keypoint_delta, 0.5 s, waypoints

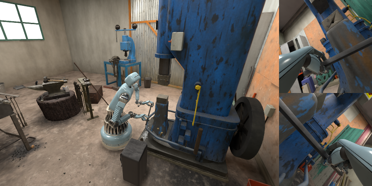R 101 1003 1365, 54 74 -40, 71 -65 -26, 0, tips 14 88 123, 24 92 126, 7 96 127, -10 64 58, -22 62 51. L 197 1003 1749, 62 73 -29, -75 66 7, 0, tips 17 -86 123, 24 -94 126, 6 -91 126, -11 -92 122, -27 -98 106. Camera 1481, 0 40 91, 100 0 0

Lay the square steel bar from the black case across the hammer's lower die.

R538403562506500506505499506t503513493i498489496m499492495r499500500l501500500 L537406560501500503501500504t502489494i498507497m500504499r500500500l499501500
